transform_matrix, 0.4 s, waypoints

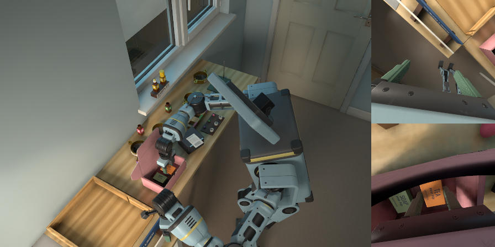R 529 -51 882, -1 0 -100, -47 -88 0, 50. L 459 384 1114, 0 0 -100, 0 -100 0, 110. Base. Camera 291 927 2362, 8 -66 -75, -100 -6 -6
right matrix: 0.884 -0.468 -0.006 0.529 -0.468 -0.884 0.001 -0.051 -0.006 0.002 -1.000 0.882; gripper: 0.050
left matrix: 1.000 -0.001 0.001 0.459 -0.001 -1.000 -0.001 0.384 0.001 0.001 -1.000 1.114; gripper: 0.110
base: 0.000 0.000 0.000

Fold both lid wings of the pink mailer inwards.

right matrix: 0.884 -0.468 -0.006 0.529 -0.468 -0.884 0.001 -0.051 -0.006 0.002 -1.000 0.889; gripper: 0.062
left matrix: 1.000 0.001 0.000 0.458 0.001 -1.000 0.000 0.384 0.000 0.000 -1.000 1.115
